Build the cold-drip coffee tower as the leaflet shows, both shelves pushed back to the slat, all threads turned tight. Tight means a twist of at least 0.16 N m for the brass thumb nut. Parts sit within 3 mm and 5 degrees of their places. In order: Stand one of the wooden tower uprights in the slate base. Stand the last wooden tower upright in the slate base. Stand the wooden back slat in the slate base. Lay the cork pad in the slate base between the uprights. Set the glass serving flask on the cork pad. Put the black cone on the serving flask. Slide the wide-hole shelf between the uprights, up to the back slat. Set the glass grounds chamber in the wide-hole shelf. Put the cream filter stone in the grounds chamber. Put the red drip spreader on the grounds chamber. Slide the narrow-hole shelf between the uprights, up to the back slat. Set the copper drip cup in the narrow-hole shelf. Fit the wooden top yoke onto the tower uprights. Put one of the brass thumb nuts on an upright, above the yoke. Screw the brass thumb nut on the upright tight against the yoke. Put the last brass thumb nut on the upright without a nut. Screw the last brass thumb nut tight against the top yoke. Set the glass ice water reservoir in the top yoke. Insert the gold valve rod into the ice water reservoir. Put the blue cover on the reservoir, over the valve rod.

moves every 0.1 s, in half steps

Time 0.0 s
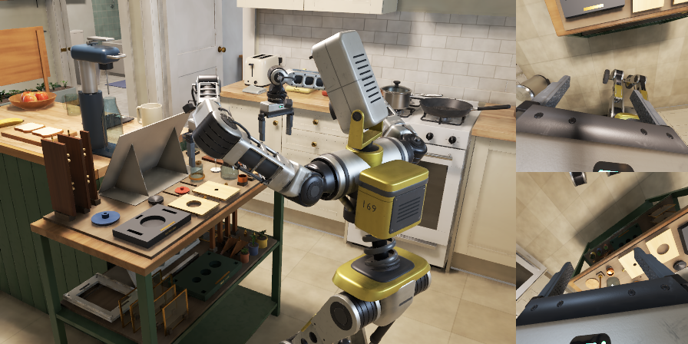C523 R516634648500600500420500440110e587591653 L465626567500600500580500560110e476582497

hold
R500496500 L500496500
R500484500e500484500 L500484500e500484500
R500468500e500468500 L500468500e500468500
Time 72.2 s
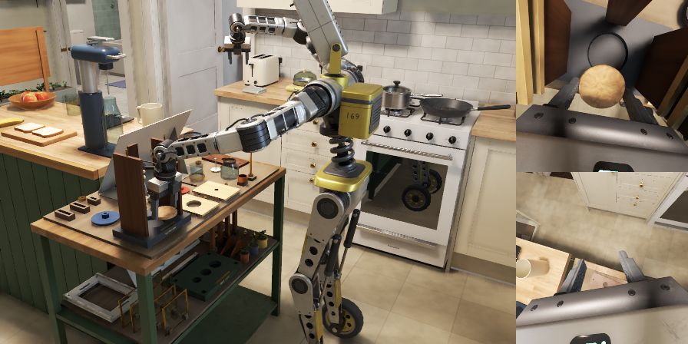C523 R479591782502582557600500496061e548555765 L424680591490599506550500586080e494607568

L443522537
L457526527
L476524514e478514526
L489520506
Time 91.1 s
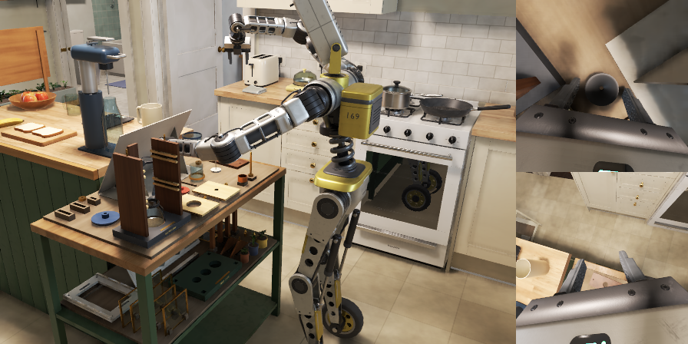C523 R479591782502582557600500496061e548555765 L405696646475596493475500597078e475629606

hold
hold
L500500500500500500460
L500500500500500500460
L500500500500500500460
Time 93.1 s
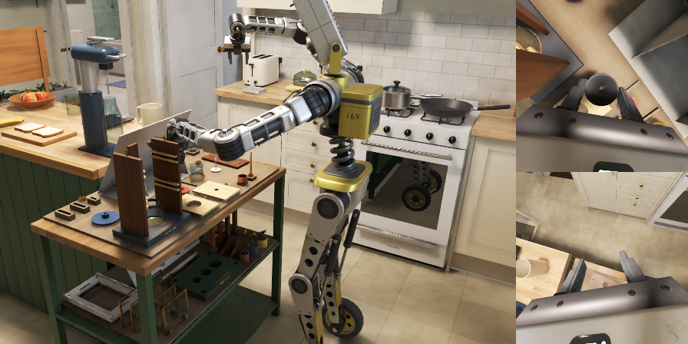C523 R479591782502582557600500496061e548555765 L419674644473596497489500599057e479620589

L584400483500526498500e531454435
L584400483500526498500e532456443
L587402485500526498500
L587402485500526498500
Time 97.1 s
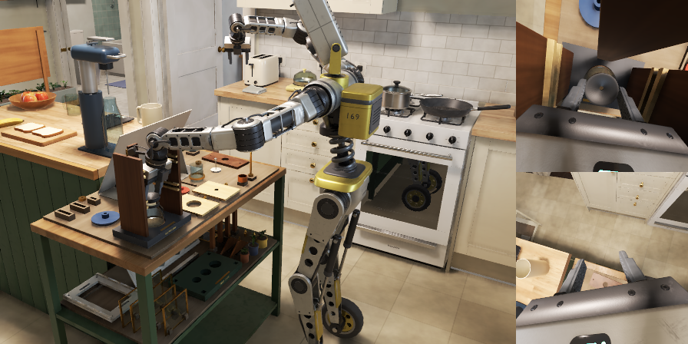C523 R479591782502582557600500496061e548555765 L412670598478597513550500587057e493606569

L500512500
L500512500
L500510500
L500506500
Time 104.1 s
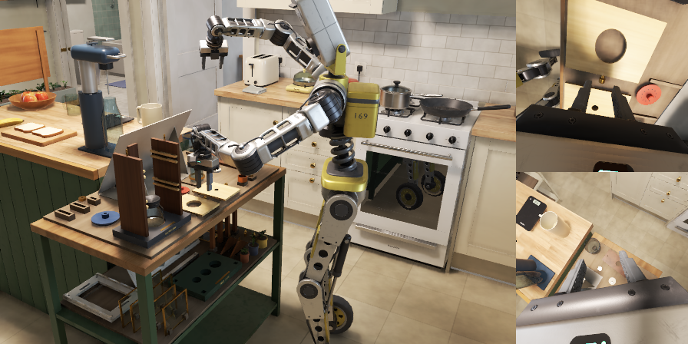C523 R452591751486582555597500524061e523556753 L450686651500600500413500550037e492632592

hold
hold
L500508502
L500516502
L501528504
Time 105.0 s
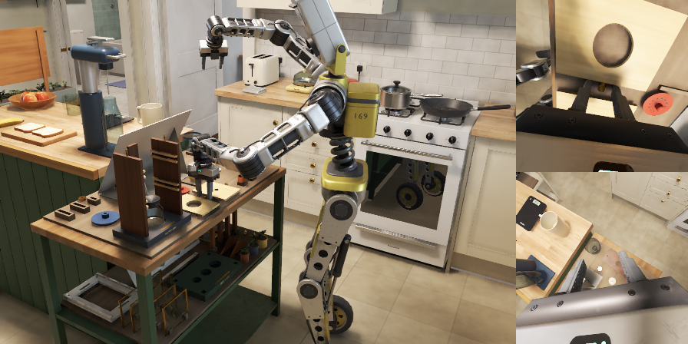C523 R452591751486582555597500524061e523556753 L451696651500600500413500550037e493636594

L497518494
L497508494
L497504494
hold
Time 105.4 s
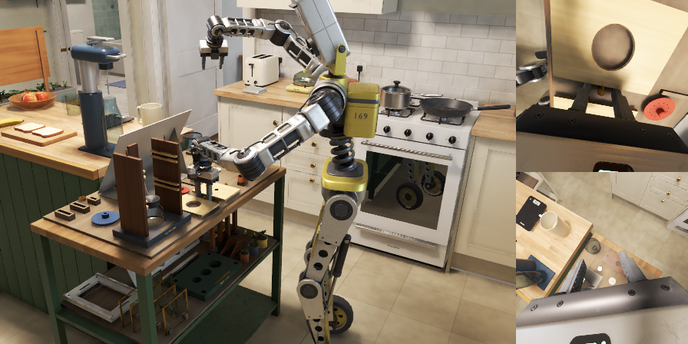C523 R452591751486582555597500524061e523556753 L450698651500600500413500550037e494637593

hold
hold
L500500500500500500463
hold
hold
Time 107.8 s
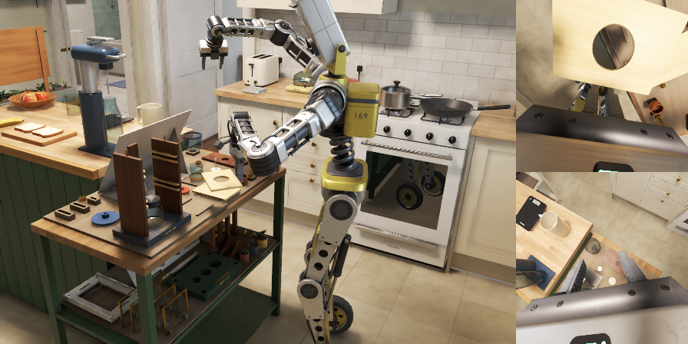C523 R452592751486582555597500524061e523555753 L483670634497600499473500596013e505622565

L453490378498546500500
L453488378498546502500
L452488380500546502500
L454490380500548500500
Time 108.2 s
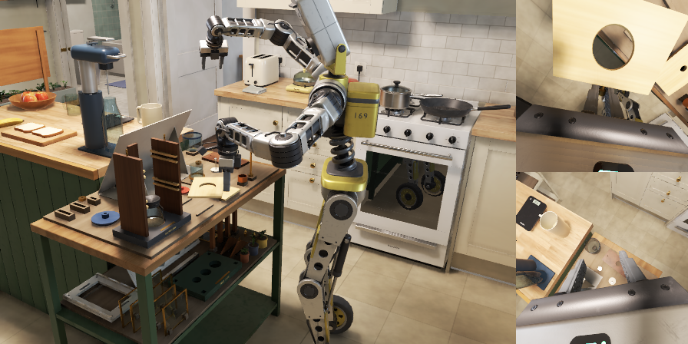C523 R452591751486582555597500524061e523555753 L473668608497600501506500600013e520610551

L453490378498548500500
L454490380498548502500
L453492388498546502500
L455494400498540500500
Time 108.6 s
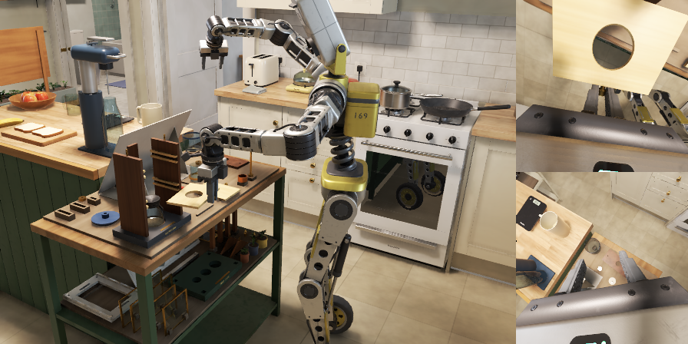C523 R452591751486582555597500524061e523555753 L463666582497600501540500592013e528604547

L457498428498532500500
L462502459500522502500
L468506489
L476506504498504500500
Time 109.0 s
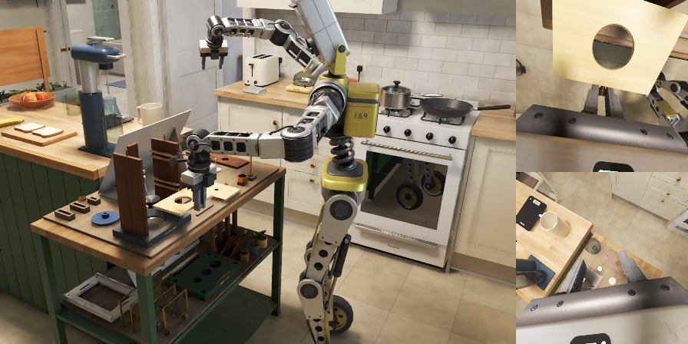C523 R452591751486582555597500524061e523555753 L456666572497600502554500584013e525606549

L485502508
L491500505
hold
L500500502502500502500
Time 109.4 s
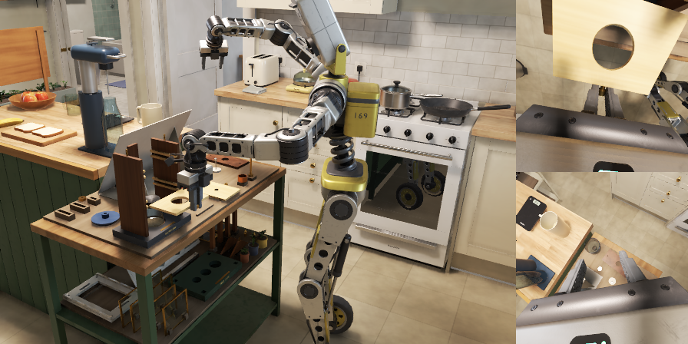C523 R452591751486582555597500524061e523555753 L453667573497600501555500584013e523607550

L500500502
hold
hold
hold
L496500503502500502500
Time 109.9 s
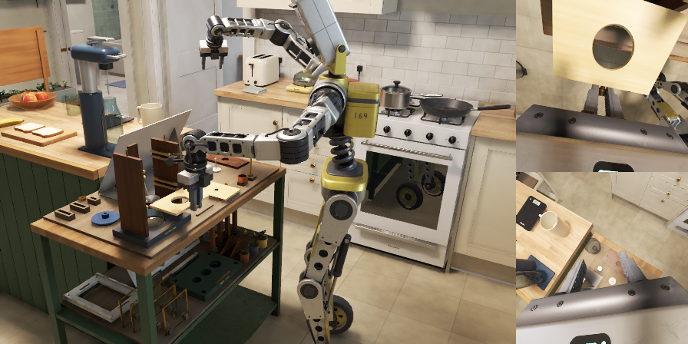C523 R452592751486582555597500524061e523555753 L453667573497600502555500584013e523607550

L493500505
L491498505502500502500
L491498505e490496503
L491498505
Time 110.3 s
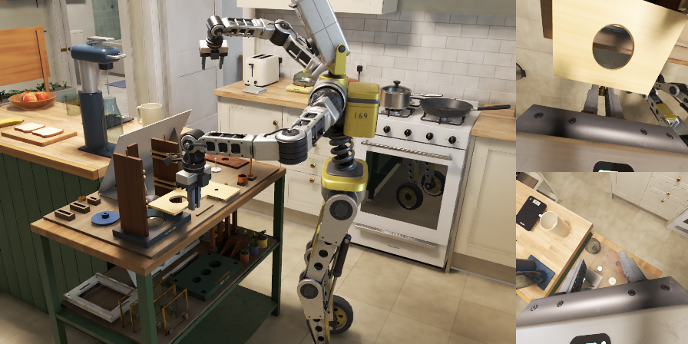C523 R452592751486582555597500524061e523555753 L451667574496600503555499584013e522607550

L488500504
L488500502
L488498504
L491498505
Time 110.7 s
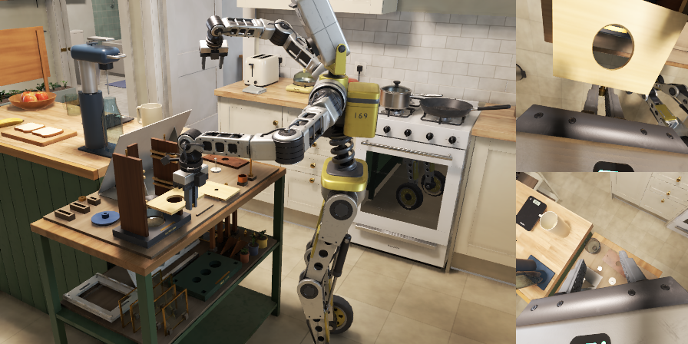C523 R452591751486582555597500524061e523555753 L449667575496600504555499584013e520608551

L493500505
hold
hold
L497500505
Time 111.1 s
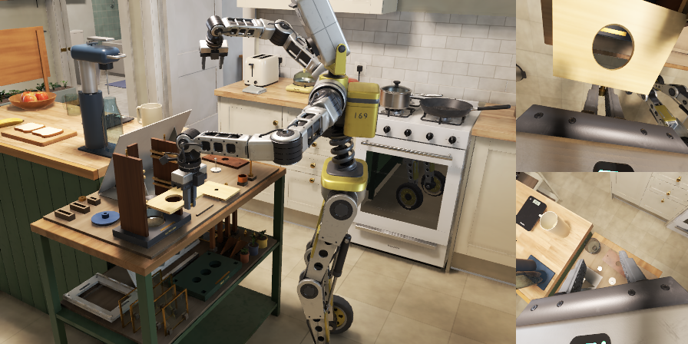C523 R452591751486582555597500524061e523555753 L448667575496600503555499584013e519608552

L489500510500498500500
L479498519500496500500
L470498527500494500500
L458500533
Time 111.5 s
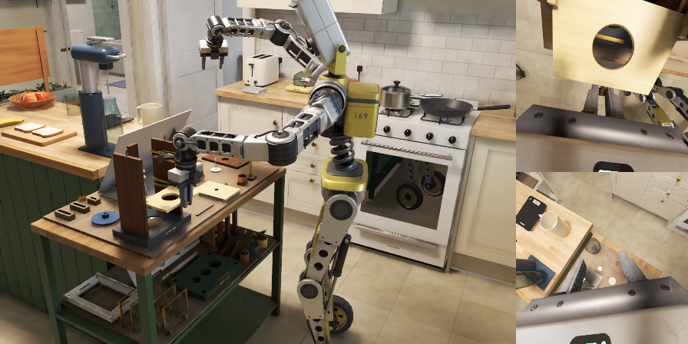C523 R452591751486582555597500524061e523555753 L444667579496600503553499585013e514611555

L447500536500496502500
L443500537
L443500535500498500500
L454498527
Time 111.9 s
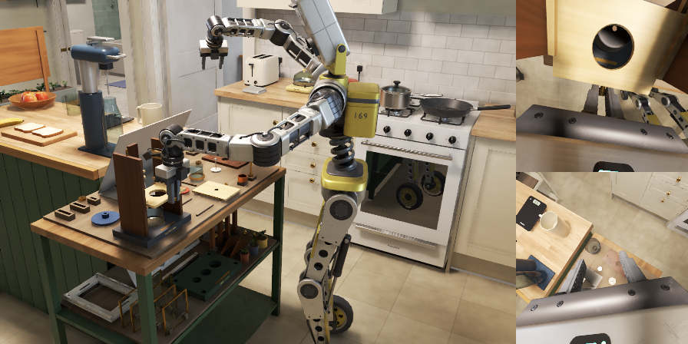C523 R452591751486582555597500524061e523555753 L432667587496600503551499586013e503614564

L467500521
L479500511
L489500506
L494498503
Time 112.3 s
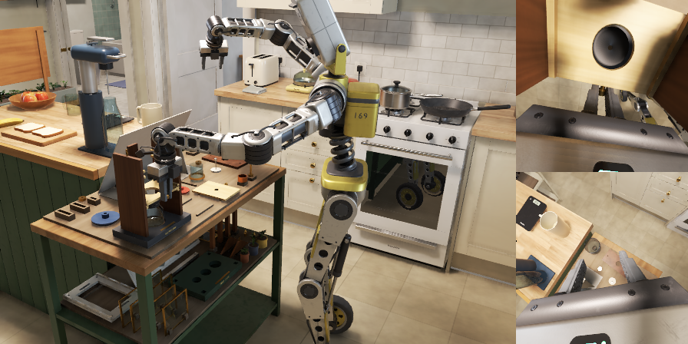C523 R452591751486582555597500524061e523555753 L427667589496600503551499586013e499615569

hold
hold
hold
L500500500500500500517
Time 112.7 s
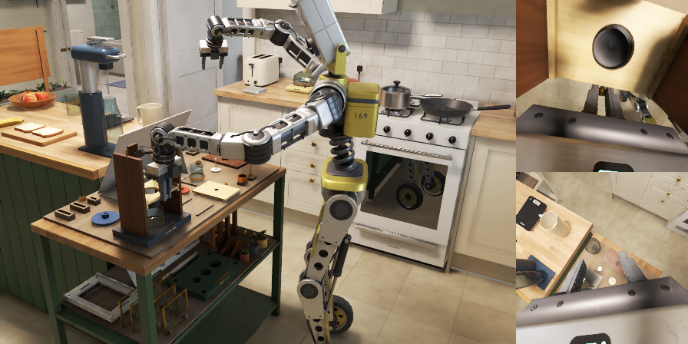C523 R452591751486582555597500524061e523555753 L427667590496600503551499586013e499615569

hold
hold
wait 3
L506498497
L511494492
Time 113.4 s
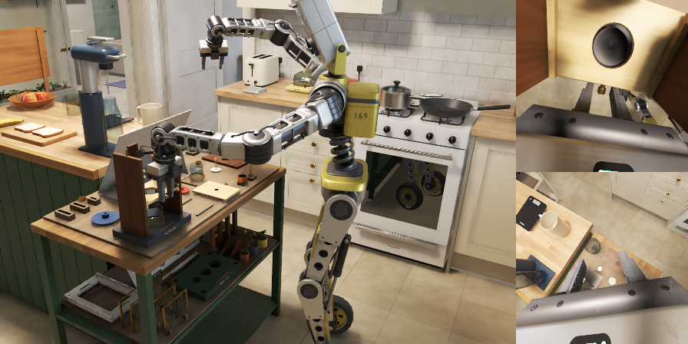C523 R452592751486582555597500524061e523555753 L427667590496600503551499586030e499615569

L524488484
L537480480
L554470480500498500500
L565464490500496502500
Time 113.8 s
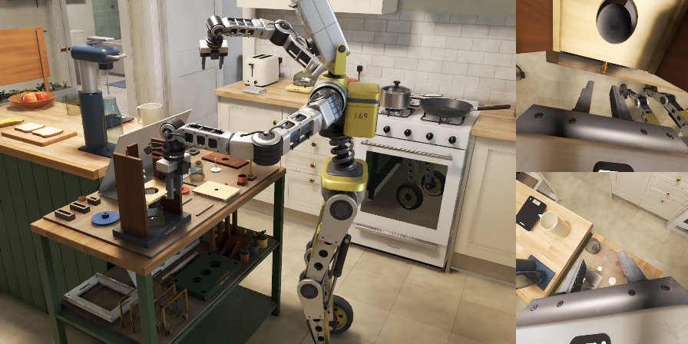C523 R452592751486582555597500524061e523555753 L435662586496600503550500587030e505613562

L566466522500492502500
L563472555502488502500
L556480591503486504500e507488493
L549484610503484504504
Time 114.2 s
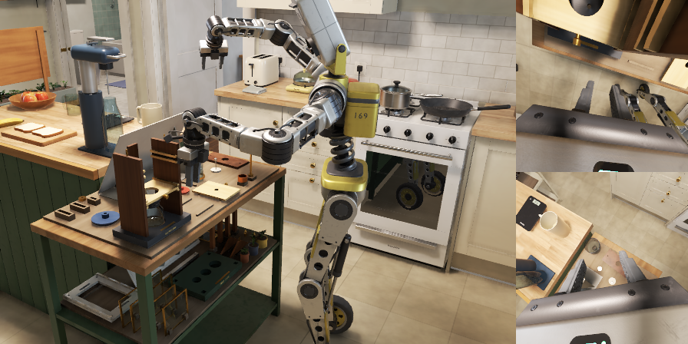C523 R452591751486582555597500524061e523555753 L449656599492600503542501591030e512610556

L546486620503482504500
L545486623503482504510
L537490622503486506500
L524496620503490506507
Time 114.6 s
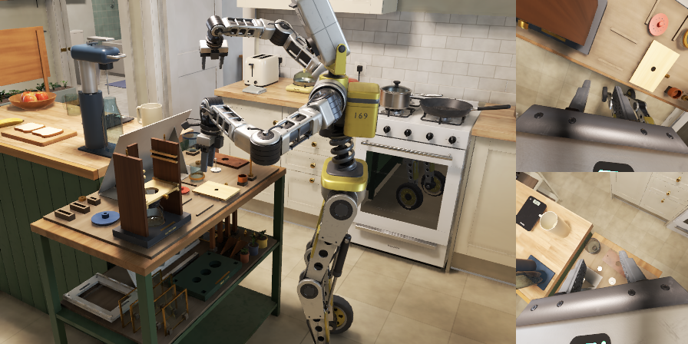C523 R452591751486582555597500524061e523555753 L457653625487599503531501595049e505613562

L506508620503498504500
L486516621503504506507
L472522622503508506500
L466524622505512505507e450516595
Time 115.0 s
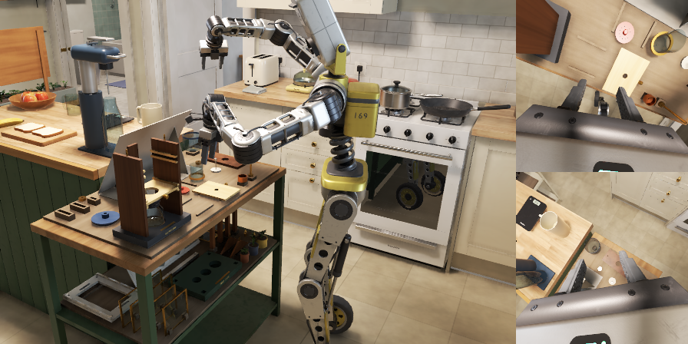C523 R452591751486582555597500524061e523555753 L455656647484599505533500594055e492619580

L464526623505514507500
L462528623503514508507
L462528623503514508500
L462528621503514508507
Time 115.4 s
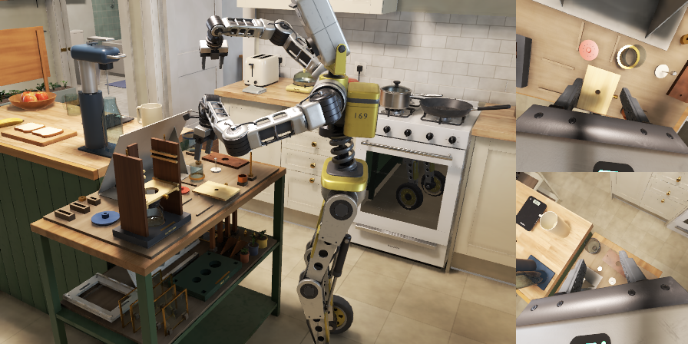C523 R452591751486582555597500524061e523555753 L447662673481598509542500591069e484621603

L466530610505514507500
L470534596505512507500
L478540566503508506500
L486542539
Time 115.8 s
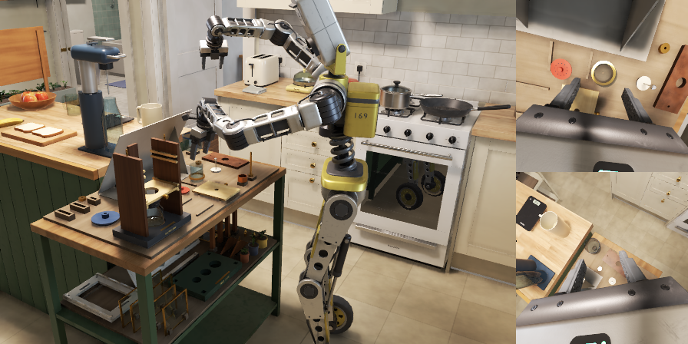C523 R452592751486582555597500524061e523555753 L441670695478597512550500587076e483623621

L492534515
L497522505
hold
L500504498
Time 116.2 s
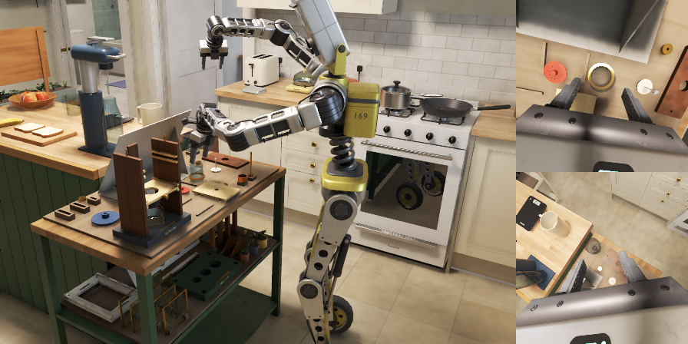C523 R452591751486582555597500524061e523556753 L440674696478597513550500587076e484625624

hold
hold
hold
L498506502
L496514503500502500500
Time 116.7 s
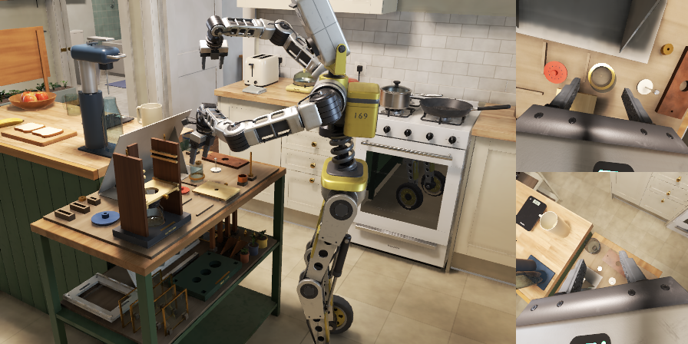C523 R452591751486582555597500524061e523556753 L440675696477597513550500587076e484625624

L493528505
L489538506e505506509
L489542506
L491538505
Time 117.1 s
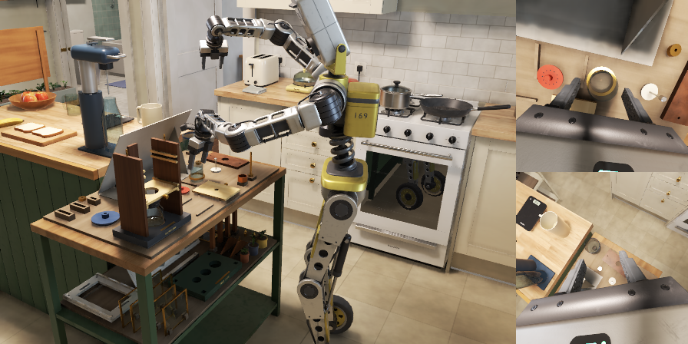C523 R452591751486582555597500524061e523555753 L438682697478597513551500586076e485627626

L494528503
L498514502
hold
L500502500
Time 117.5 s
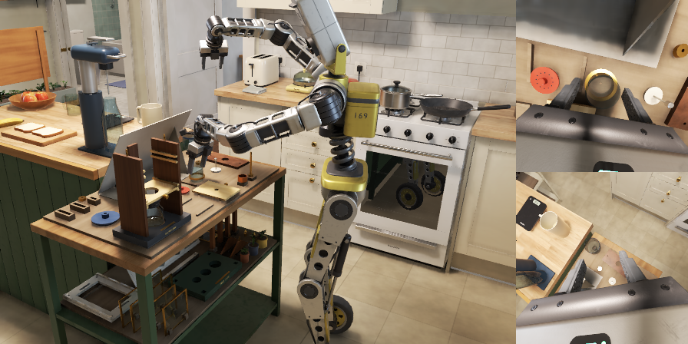C523 R452591751486582555597500524061e523555753 L438686697478597513551500586076e486628628

hold
hold
L500500500500500500460
L500500500500500500460
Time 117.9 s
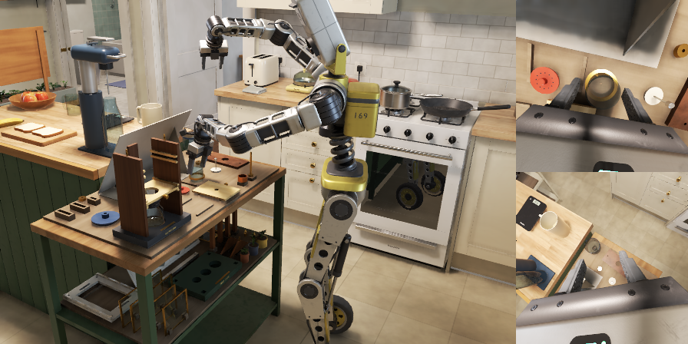C523 R452591751486582555597500524061e523555753 L438686697478597513551500586076e486628628

L500500500500500500460
L500500500500500500460
L500500500500500500490
L500500500500500500490
L500500500500500500490
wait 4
L500492500
L501482496
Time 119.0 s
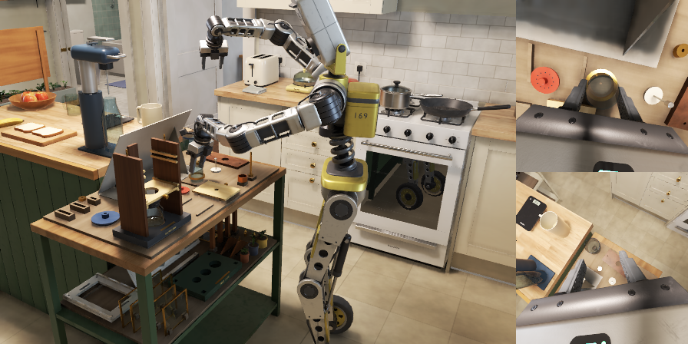C523 R452592751486582555597500524061e523555753 L438685697478597513551500586053e486628627

L505466481502504500500
L512454460500508500500
L522444428500514500500
L532442404500518500500
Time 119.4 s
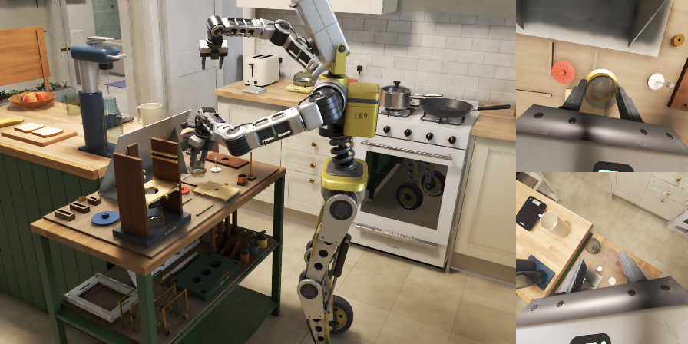C523 R452592751486582555597500524061e523555753 L440677689478596515556500583053e484626616

L538442389500520498500e508478375
L539444385500522498500
L539442383500522498500
L541444383500522498500
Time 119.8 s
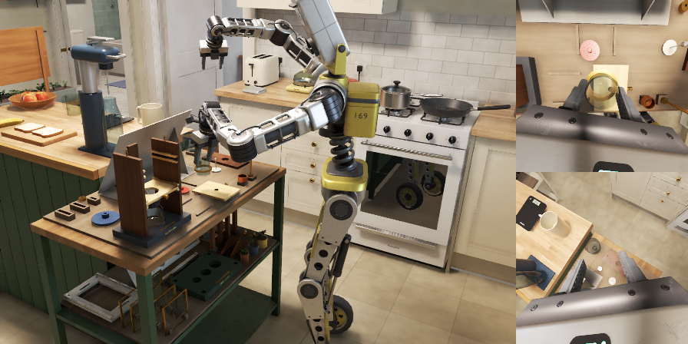C523 R452592751486582555597500524061e523555753 L449663662481596519569500572053e488621590

L541442383498522498500
L539442381498522498500
L531444382500518498500
L521450382500512498500
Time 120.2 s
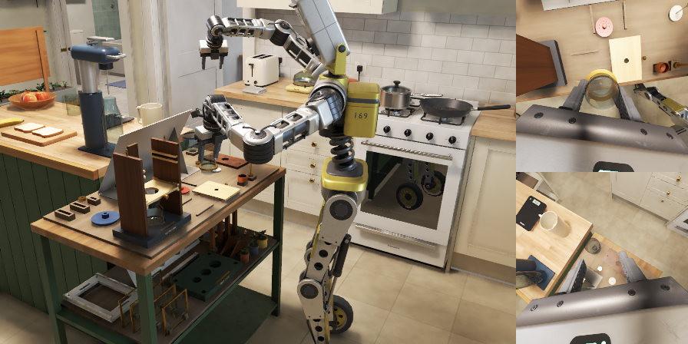C523 R452592751486582555597500524061e523555753 L456652640483596521578500563053e500614568

L496458379500498500500
L474464379500486500500
L455470377500476498500
L443474377500470500500
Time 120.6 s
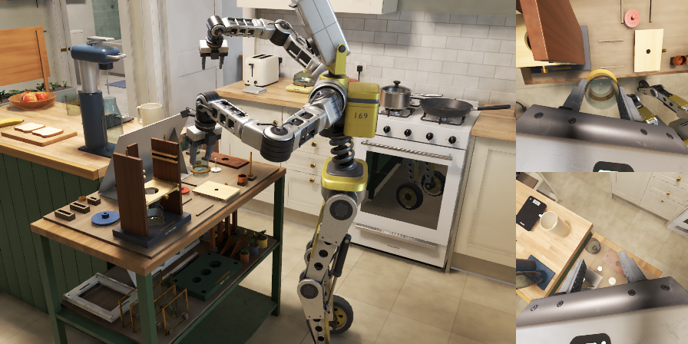C523 R452591751486582555597500524061e523555753 L450643611482597519571499571053e512607556

L439474380500468500500
L438476384498468500500e509484493
L435482407498472500500
L432490437498478502500
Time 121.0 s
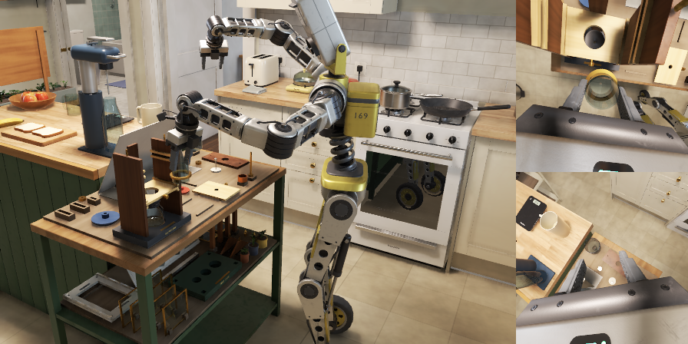C523 R452591751486582555597500524061e523555753 L439639591479597515556499583053e514605554

L427500483498486502500
L422508518
L419512540
L422516546
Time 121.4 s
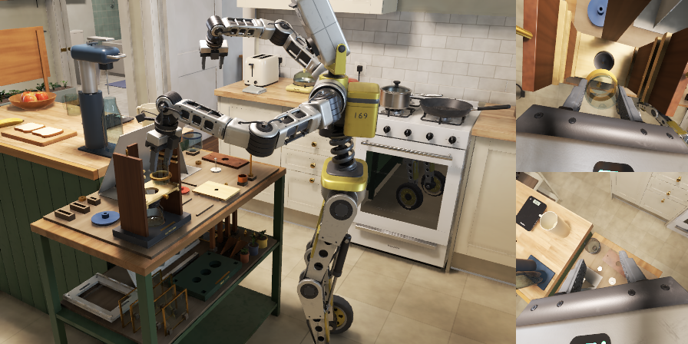C523 R452591751486582555597500524061e523555753 L421641593478597514551499586053e502607564

L435522540
L450526532
L471526521500500500500
L485522510
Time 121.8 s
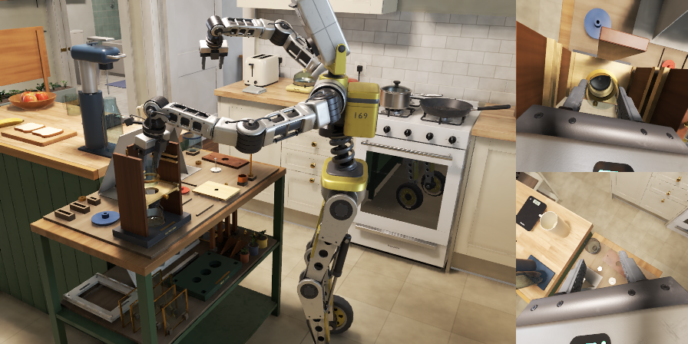C523 R452592751486582555597500524061e523555753 L412646598478597514551499586053e493608574

L496516503
L500510502
hold
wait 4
L500502500
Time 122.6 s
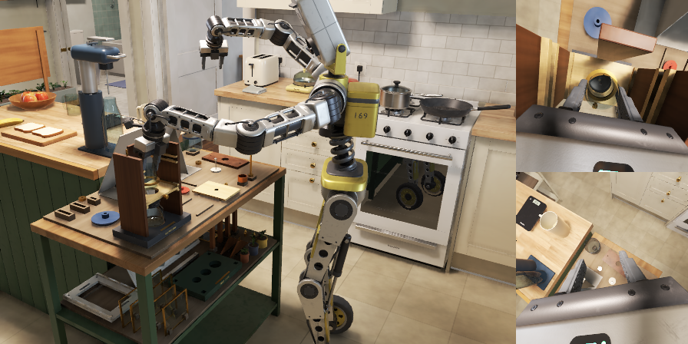C523 R452591751486582555597500524061e523555753 L412648598478597514551500586053e493609575

L500506500
L502510500
L502512500
L500512500
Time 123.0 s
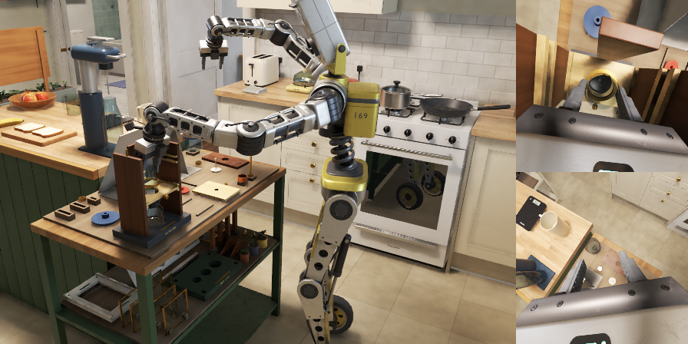C523 R452592751486582555597500524061e523555753 L412650598478597514551500586053e494610574

L500512500
L500512500
L500510500
L500510500
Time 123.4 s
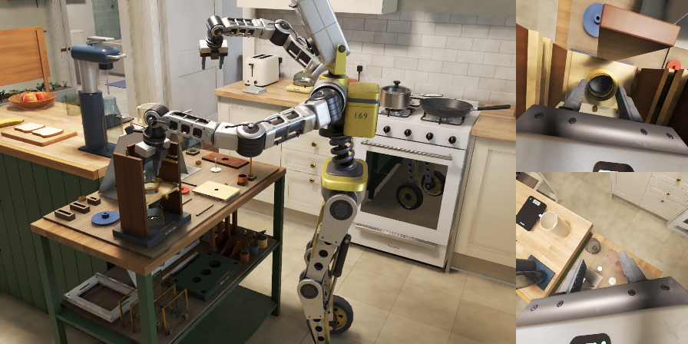C523 R452591751486582555597500524061e523555753 L412652598478597514551500586053e494611574

L500510500
L500512500
L500512500
L500512500e502500498
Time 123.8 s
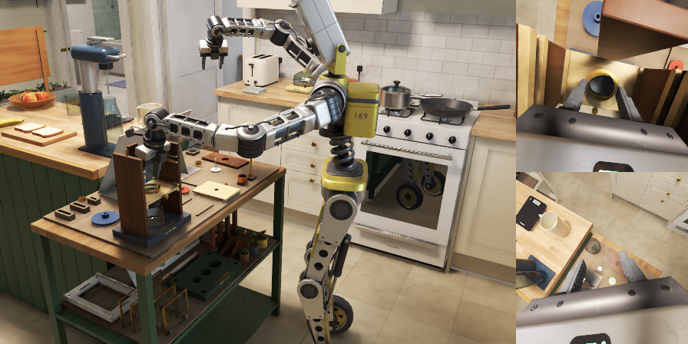C523 R452591751486582555597500524061e523555753 L412655598478597514551500586053e494612574

L500510500e503494495
Le502498498
hold
hold
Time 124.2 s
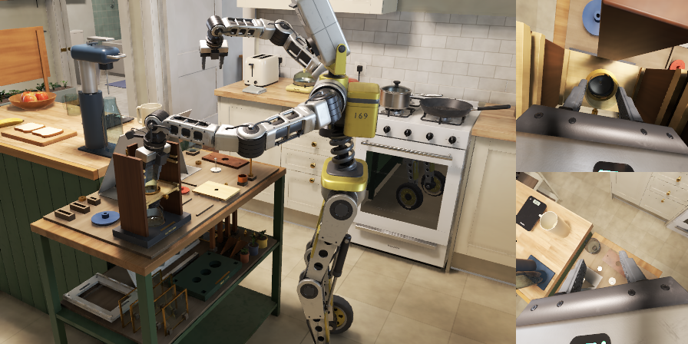C523 R452592751486582555597500524061e523556753 L412656598478597513551500586053e494611574

hold
L500500500500500500515
hold
hold
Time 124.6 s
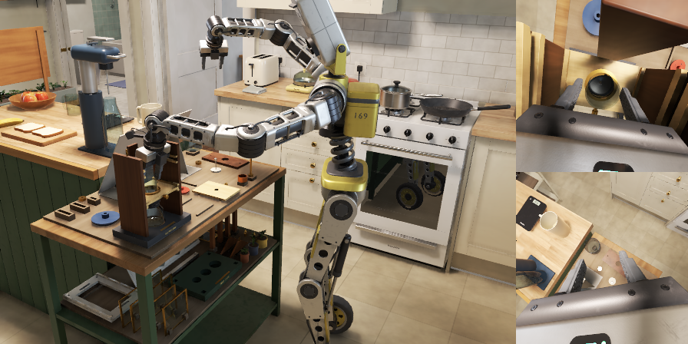C523 R452591751486582555597500524061e523556753 L412656598478597513551500586068e494611574

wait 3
L500494500
L500484500
L500464500
L500444500
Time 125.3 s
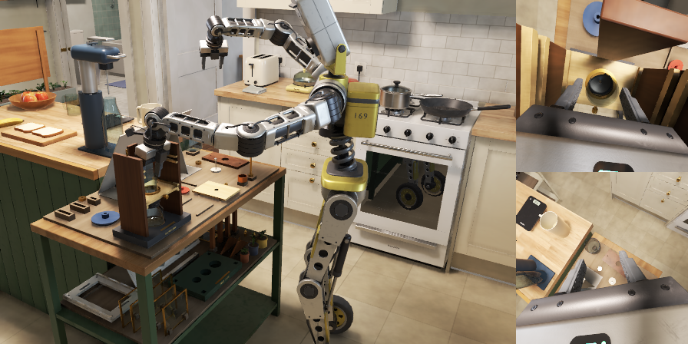C523 R452591751486582555597500524061e523556753 L412654598478597513551500586068e494610574

L500422500
L500404502
L501390506500498500500
L500388514500496500500
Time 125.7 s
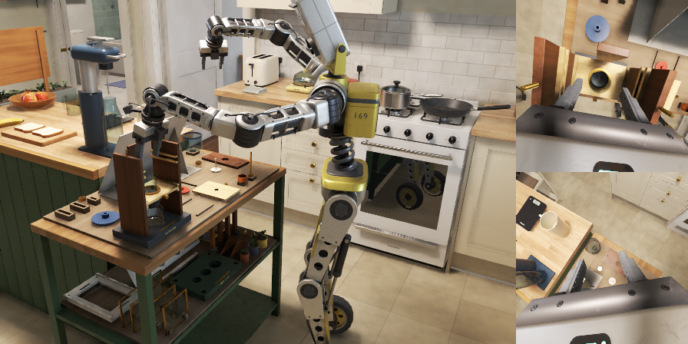C523 R452591751486582555597500524061e523556753 L412633599477596513550500586068e491603576

L501400534500490500500
L503422562500482500500
L509452590500480500500e479472536
L516478607498482498500
